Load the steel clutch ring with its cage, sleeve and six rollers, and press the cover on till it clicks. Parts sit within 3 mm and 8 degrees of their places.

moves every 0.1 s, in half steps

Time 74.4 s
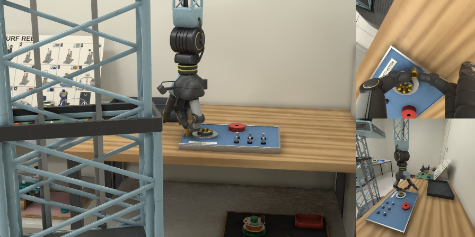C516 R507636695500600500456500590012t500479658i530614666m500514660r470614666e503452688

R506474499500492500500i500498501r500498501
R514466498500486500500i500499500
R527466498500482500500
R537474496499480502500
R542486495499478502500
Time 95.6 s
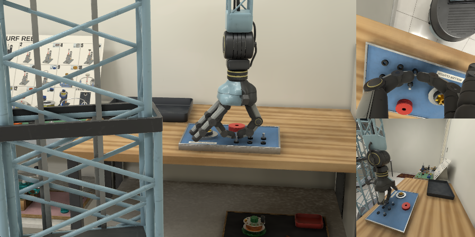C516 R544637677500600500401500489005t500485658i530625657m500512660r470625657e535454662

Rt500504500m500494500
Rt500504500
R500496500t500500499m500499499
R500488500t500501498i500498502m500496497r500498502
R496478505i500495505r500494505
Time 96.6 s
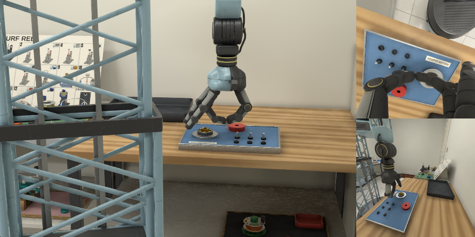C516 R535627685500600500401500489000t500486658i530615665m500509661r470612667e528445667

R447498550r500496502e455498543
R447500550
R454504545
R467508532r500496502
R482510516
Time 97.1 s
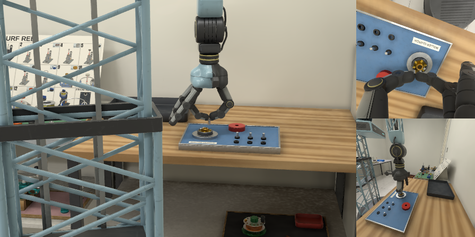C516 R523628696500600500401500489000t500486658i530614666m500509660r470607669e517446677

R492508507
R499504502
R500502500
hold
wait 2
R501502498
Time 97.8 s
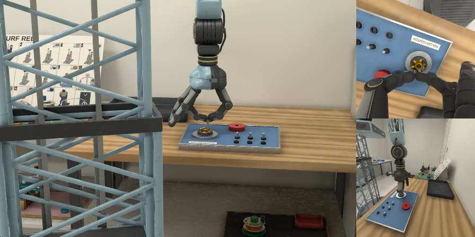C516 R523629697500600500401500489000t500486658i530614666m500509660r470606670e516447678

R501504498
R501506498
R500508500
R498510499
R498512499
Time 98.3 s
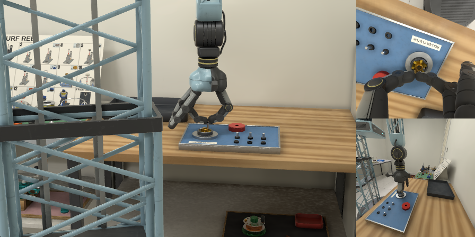C516 R523631696500600500401500489000t500486658i530614666m500509660r470606670e516449678

R500512500
R500512500
R500508500
hold
hold
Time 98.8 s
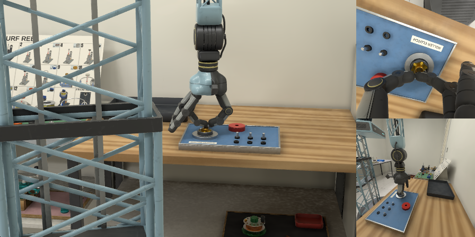C516 R523634696500600500401500489000t500486658i530614666m500509660r470606670e516451679

hold
R500502500t500502499m500498499
Rt500500499m500499500
Rt500499500m500501500
hold
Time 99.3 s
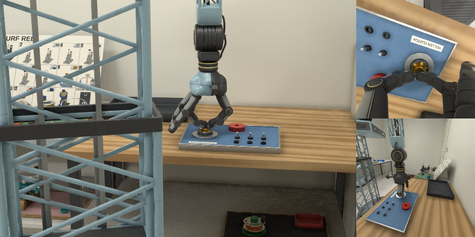C516 R523634696500600500401500489000t500486658i530614666m500509661r470606670e516451679

R499496502t500498500m500502500
R500492500t500496500i500505496m500506500r500508495
R507486498t500494500i500507494m500507500r500512492
R518482494500498500500t500496500i500506495r500513491
R541486487500494500500t500498500i500505496r500511492
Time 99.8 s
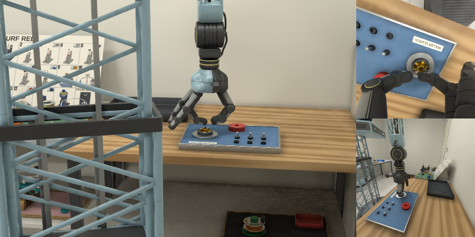C516 R525631696500600500401500489012t500481658i530618663m500516661r470616664e518449677

R563492482500492500500i500505496r500508494
R583496477500490500500i500505496r500505496
R594498475502490501500i500504496
R598500471500490500500i500503497r500501499
R598502471500490500500i500503497r500501499
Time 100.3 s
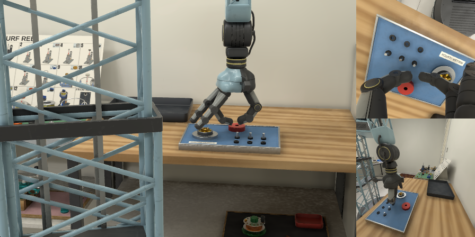C516 R547630690500600500402500480013t500480658i530621660m500517661r470624658e537451659

R588504476500490500500i500505496e560524425
R579506479500490500500e547526438
R555510485
R533516491501496498500i500501499
R514514496
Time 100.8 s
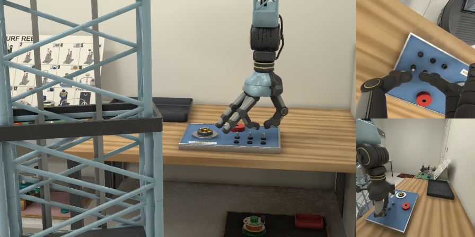C516 R565632684500600500404500473013t500480658i530625656m500517661r470624657e548457644

R504508501
hold
hold
R498500499
hold
hold
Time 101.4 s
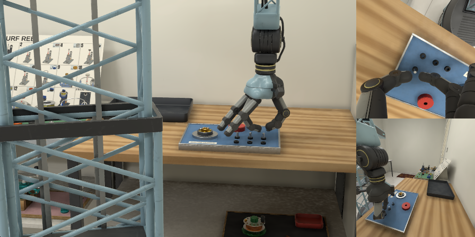C516 R565634684500600500404500472013t500480658i530625657m500517661r470624657e548458645

hold
R498508499
R498514499
R500514500
R502510501
hold
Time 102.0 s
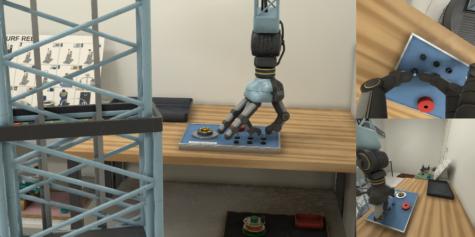C516 R565636684500600500404500472013t500480658i530625657m500517661r470624657e548461645

hold
hold
Rt500504500m500496500
Rt500505500m500494500
Rt500505500
Rt500504500m500494500
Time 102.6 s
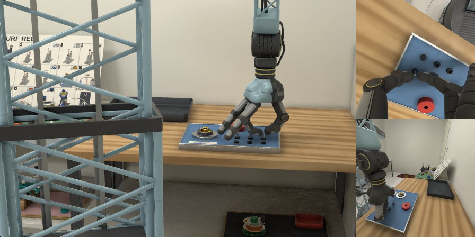C516 R565637684500600500404500472005t500484658i530625657m500512661r470624657e548461645

Rt500504500m500494500
Rt500504500
R498496499t500500499i500499501m500498498
R500490500t500501498i500495505m500496496r500494505
R494478501i500493506r500493506
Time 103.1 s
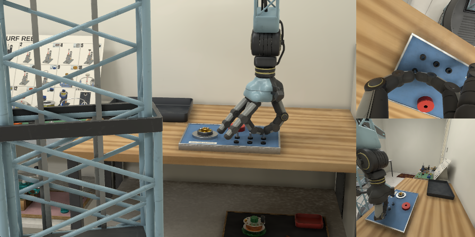C516 R565636684501600500404500472000t500486658i530624657m500509660r470624658e548460645

R486464502t500504498i500492507m500495498r500493506
R463462504i500494504r500492506
R436466510i500498502r500492506
R410478513t500503498i500499501r500493505
R399490514i500495503r500494504
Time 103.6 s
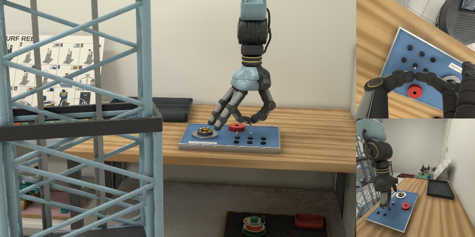C516 R552627686501600500404501472000t500486658i530615665m500509661r470612667e540448653

R395498513i500497502
R395498513499500502500i500499500r500497502
R400498512r500497502
R412500511
R428504509
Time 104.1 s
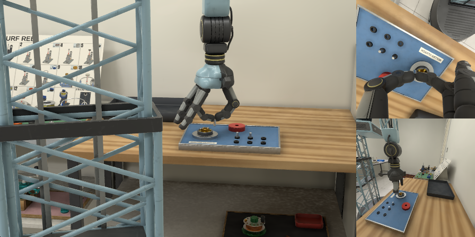C516 R526627690500600500404500472000t500486658i530608670m500509661r470607670e519444675

R451508507
R475510503
R490508500
R497506500
hold
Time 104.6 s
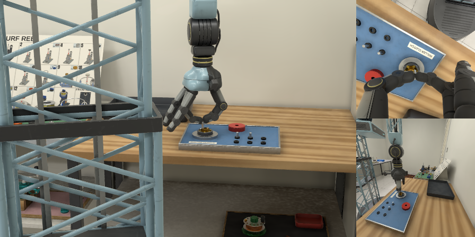C516 R519629691500600500404500472000t500486658i530608670m500509661r470606671e512446681

hold
hold
R500500500
R500504500
R497506500
R498510499
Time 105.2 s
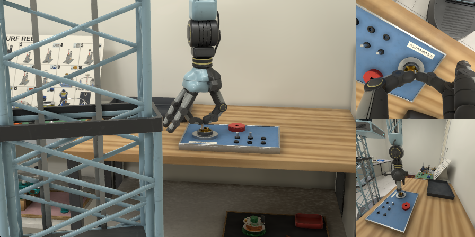C516 R518630691500600500404500472000t500486658i530608670m500509661r470606671e512446681

R500512500
R500512500
R500510500
R498510499
R498508499
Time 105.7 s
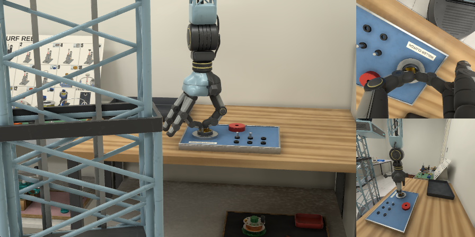C516 R518633691500600500404500472000t500486658i530608670m500509661r470606671e512449682

R501504498
hold
hold
hold
Rt500502499i500503498m500498499
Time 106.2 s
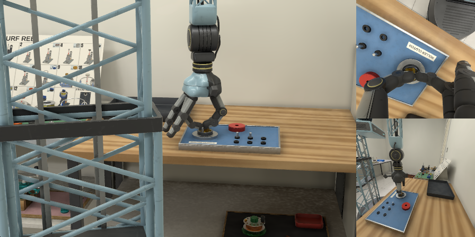C516 R518634691500600500404500472000t500486658i530608670m500509661r470606671e512450682

R500502500t500500501i500501500m500499500
Rt500499500m500501500
hold
R500496500t500498500i500499500m500502500
R500492500t500496500i500506496m500505500r500507496
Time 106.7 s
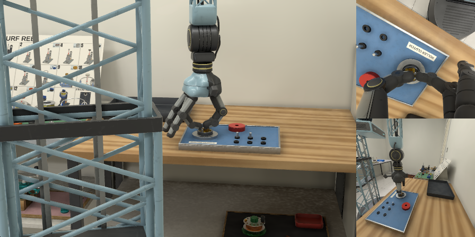C516 R519634691500600500404500472002t500485659i530607670m500510661r470606671e512450682

R507486498t500494499i500511492m500508499r500512491
R518482497500498500500t500496499i500513490r500512491
R542484495500496500500m500504500r500510492
R562492493500496500500r500511491
R573498489500496500500i500505496r500509492
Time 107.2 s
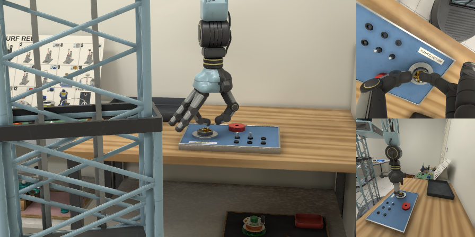C516 R529630689500600500405500470014t500480657i530617664m500517660r470622660e520447675

R574500490502496501500
R574500490502496501500i500505496
R574500490500494500500i500505495
R574502490500494500500t500501500
R570506492501496498500
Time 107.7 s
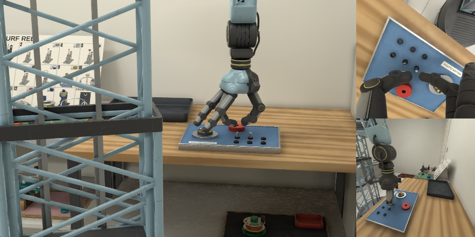C516 R549630687500600499406500465014t500480658i530620661m500517660r470624657e539451656

R552512493501498498500i500505496
R534516496500498500500
R516512500
R506508499
hold
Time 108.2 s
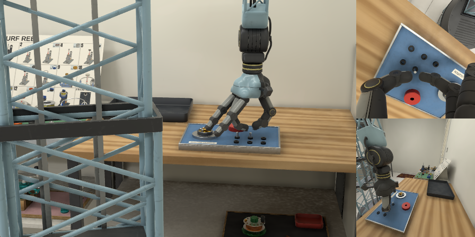C516 R556633686500600499407500464013t500481657i530624658m500517660r470624657e545456649

Ri500502498
R498500499
hold
hold
hold
R500508500
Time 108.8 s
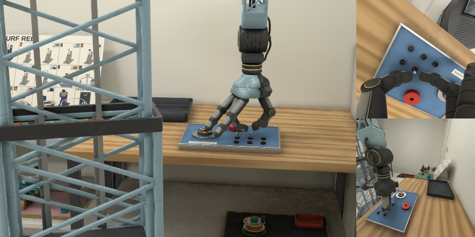C516 R555634686500600500407500464013t500481657i530623659m500517660r470624657e544456650

R500514500
R500514500
R500510500
hold
hold
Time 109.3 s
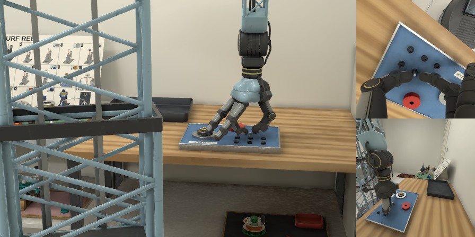C516 R555637686500600500407500464013t500481657i530623659m500517660r470624657e545459650

hold
Rt500503501i500502498m500496500
Rt500505501m500495500
Rt500505500m500494499
Rt500505500m500494500
Rt500504500m500495500
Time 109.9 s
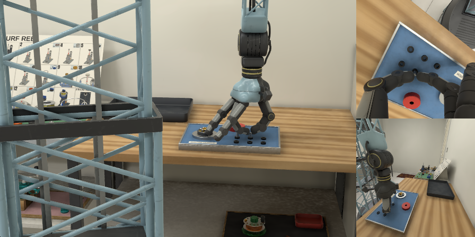C516 R555636686500600500407500464003t500486658i530622659m500511660r470624657e545458651

Rt500504500m500495500
R500496500t500500499m500498499
R500490500t500501498i500500499m500496497r500496504
R494478501i500497503r500493506
R485464503t500503498i500495504m500495498r500493506
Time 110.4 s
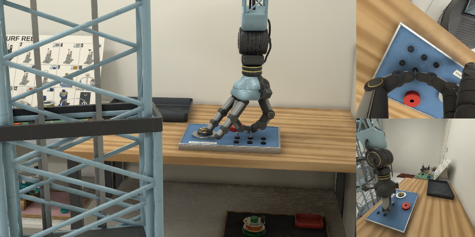C516 R555634686500600500407500464000t500486658i530619662m500509660r470622660e544456650

R468460508i500496503r500493506
R446466513r500492506
R428478516500500500500i500495503
R418490519i500495504r500498502
R418498519i500494504r500498501
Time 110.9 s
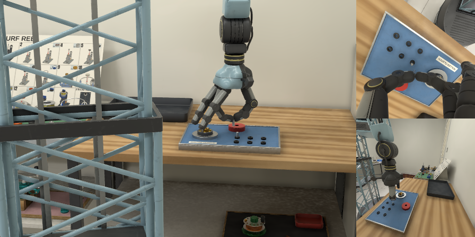C516 R540627689500600500407500464000t500486658i530613667m500509661r470612667e533446662

R419502517
R432502515i500499500
R451506510i500499500r500497502
R473508504i500497501r500496502
R490510502
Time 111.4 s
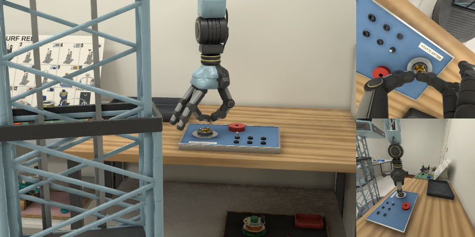C516 R525628693500600500407500464000t500486658i530608669m500509661r470609669e519446675

R499506502
Ri500499501r500498501
hold
hold
R498502499
R498504499
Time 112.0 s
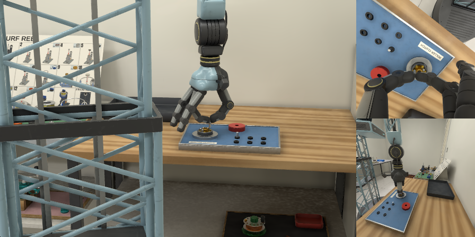C516 R524629693500600500407500464000t500486658i530605671m500509661r470605671e519447676

R498506499
R500508500
R501508498
R500508500
R500508500
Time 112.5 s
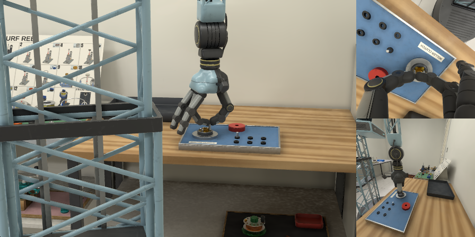C516 R524631693500600500407500464000t500486658i530605671m500509661r470605671e519449676

R500508500
R500508500
R500508500
R500506500
hold
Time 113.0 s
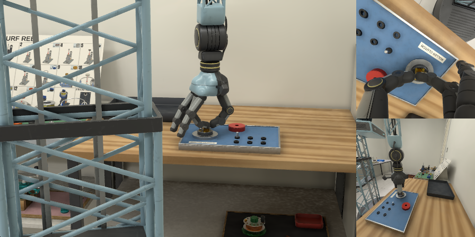C516 R524634693500600500407500464000t500486658i530605671m500509661r470605671e519451677

hold
hold
R498502499t500502499m500498498
Rt500499500m500499500
R500502500m500501500
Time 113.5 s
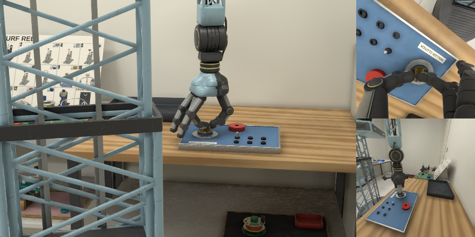C516 R524634693500600500407500464000t500486658i530605671m500509661r470605671e518451677

hold
R500496500t500498500i500501499m500502500r500501499
R500492500t500496500i500506496m500505500r500506496
R507486498500498500500t500494500i500512492m500507500r500512492
R517482495500494500500t500496500i500513491r500514490
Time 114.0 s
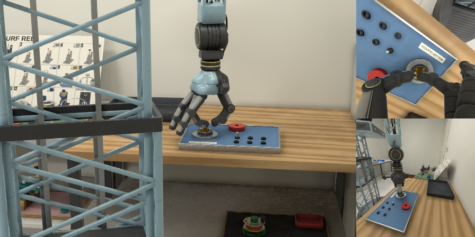C516 R525632693500600500407500463010t500481658i530613666m500515661r470613666e519450677

R533484491500492500500t500498500i500511492r500512491
R546492488500490500500i500508493r500508494
R551498487500488500500i500506495m500501499
R551500487502488501500r500503498e549506452
R548502488502490501500r500502499e546508452
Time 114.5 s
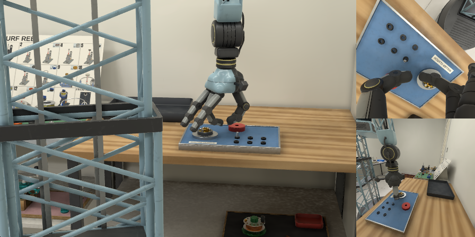C516 R536630690500600500411500455014t500480658i530624657m500517660r470623658e530449666

R547506489500490500500e545514454
R539512490500490500500
R529514493500494500500
R514512496500496500500r500501499
R506508499r500502498
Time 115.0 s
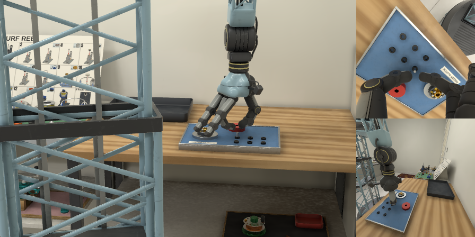C516 R546633687500600500414500448014t500480658i530624657m500517660r470623659e539453657

hold
hold
hold
R498508499
R500516500
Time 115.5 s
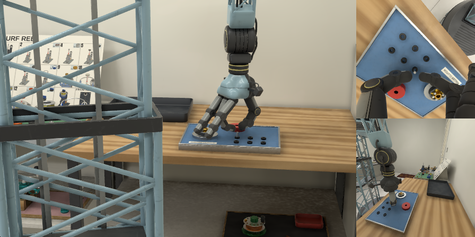C516 R545635687500600500414500448014t500480658i530624657m500517660r470623659e539454657

R500516500
R500510500
hold
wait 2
Rt500504499m500497500r500502498
Rt500505499m500495500
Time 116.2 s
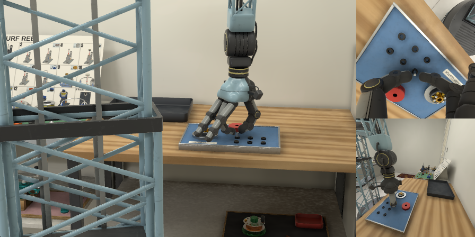C516 R546637687500600500414500448013t500481658i530624657m500517660r470623659e539457658

hold
Rt500504500m500495500
Rt500503500m500495500
Rt500503500m500495500
Rt500504500m500496500
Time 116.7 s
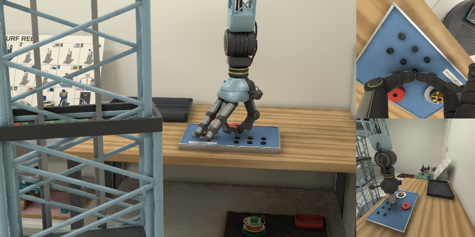C516 R545637687500600500414500448000t500486658i530624657m500510660r470622659e539457658

Rt500499500m500499500
Rt500501499i500497502m500497498r500501499
Rt500501498i500493506m500496497r500497502
R500496500t500503498i500492506r500495504
R500488500i500493506m500496498r500496503
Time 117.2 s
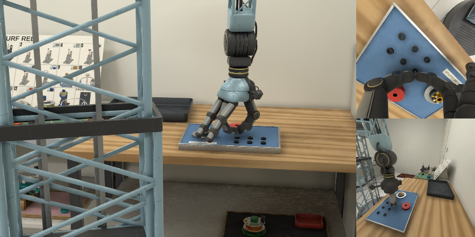C516 R546636687500600500414500448000t500486658i530619662m500509660r470616664e539456658

R494478501500504500500i500492506r500499501
R486466502500510500500i500493505
R475464503500516500500i500492505r500501499
R461468504500520500500i500493504
R448478504500522500500
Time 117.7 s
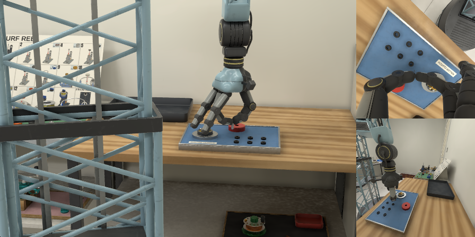C516 R540629688500600500409500458000t500486658i530608669m500509660r470613666e534448662

R443488508500522500500r500498501
R441496506498520499500i500499501r500496502
R443500508498520499500
R449502506499518502500r500495503
R462506503499516502500r500495503
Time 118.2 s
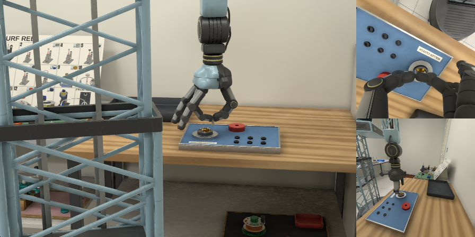C516 R526627690501600500403501474000t500486658i530606671m500509660r470610668e519444675

R476510501500510500500
R488510503500504500500
R497506500
hold
hold
